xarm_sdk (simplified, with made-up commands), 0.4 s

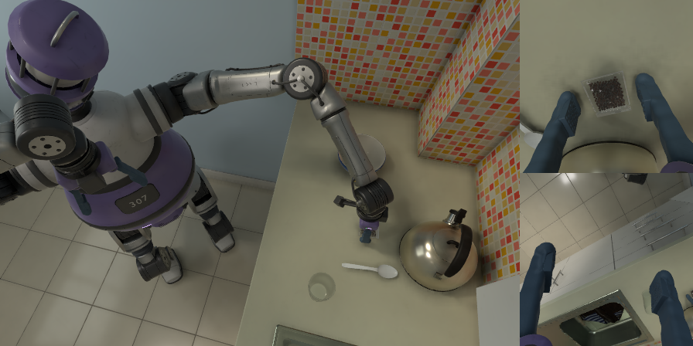R 308 12 400, 0 0 -100, 0 100 0, 100. L 560 534 26, 9 10 -99, -74 67 0, 61. Camera 703 144 952, -44 21 -87, 51 86 -6
right.set_servo_cartesian([307.9, 12.2, 399.6, 179.9, 0.0, -180.0])
right.set_gripper_position(850)
left.set_servo_cartesian([560.1, 533.7, 26.4, 179.9, 8.0, -132.1])
left.set_gripper_position(519)

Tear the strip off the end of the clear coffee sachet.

right.set_servo_cartesian([308.0, 12.4, 399.5, 180.0, 0.0, -180.0])
left.set_servo_cartesian([560.6, 532.8, 21.6, 179.9, 8.0, -131.6])
left.set_gripper_position(476)
